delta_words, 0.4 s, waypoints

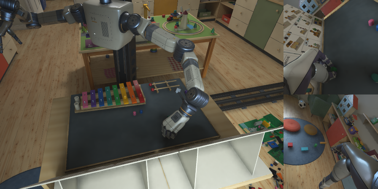R -736 468 935, 0 100 0, -48 0 -88, 96, tips 15 -12 123, 21 106 124, 4 106 125, -13 107 122, -28 104 102. L 122 692 505, -3 100 -2, 87 4 49, 5, tips 15 -32 125, 16 -59 127, 6 -44 74, -10 -40 66, -21 -39 59. Base. Camera 720, 0 66 75, 100 0 0

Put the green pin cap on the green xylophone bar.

R right 0 L left 22 up 34 away 18 cw 4 close 5t502482493i503518492m500500496r500500496l501499496 B500500500
